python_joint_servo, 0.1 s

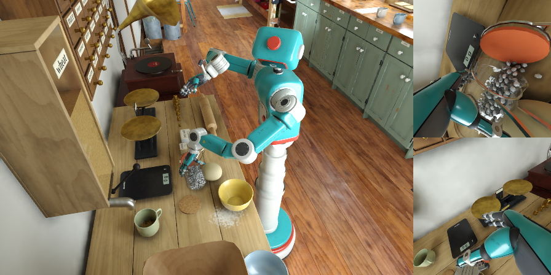R joints 106 34 -72 120 -124 94 -18, 387 -25 350, 57 67 -48, 59 -74 -32, 63, tips 10 -8 81, 14 69 82, 3 70 83, -8 70 80, -19 69 68. L joints 57 20 -62 76 28 -90 45, 408 102 49, -29 23 -93, -96 -11 27, 63, tips 10 21 74, 14 -82 74, 3 -83 75, -8 -83 73, -19 -79 59. Torso joints 373. Camera 446 901 890, -10 -76 -64, -98 17 -5
right.servo_j([1.849, 0.602, -1.263, 2.102, -2.161, 1.643, -0.322])
right.gripper.move(0.063)
right.move_thumb(0.010, -0.008, 0.081)
right.move_index(0.014, 0.069, 0.082)
right.move_middle(0.003, 0.070, 0.083)
right.move_ring(-0.008, 0.070, 0.080)
right.move_little(-0.019, 0.069, 0.068)
left.servo_j([1.002, 0.343, -1.074, 1.332, 0.493, -1.571, 0.793])
left.gripper.move(0.063)
left.move_thumb(0.010, 0.021, 0.074)
left.move_index(0.014, -0.082, 0.074)
left.move_middle(0.003, -0.083, 0.075)
left.move_ring(-0.008, -0.083, 0.073)
left.move_little(-0.019, -0.079, 0.059)
torso.move(0.373)

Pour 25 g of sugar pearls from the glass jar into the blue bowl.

left.servo_j([1.005, 0.336, -1.075, 1.315, 0.492, -1.563, 0.788])
left.move_middle(0.003, -0.082, 0.075)
left.move_little(-0.019, -0.081, 0.057)
